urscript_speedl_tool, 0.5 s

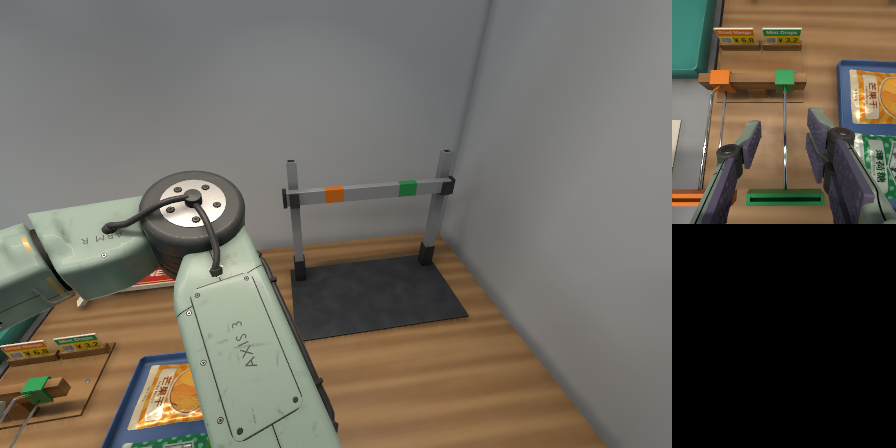R -447 402 173, -9 84 53, 99 0 17, 45. Base. Head 9 33. Camera 1349, 0 55 84, 100 0 0

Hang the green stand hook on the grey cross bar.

speedl(in_tool([-0.004, 0.002, 0.056, 0.01, -0.03, -0.01]), a=5)
rq_move(160)
set_base([0.000, 0.000, 0.000])
set_head([0.00, 0.00])
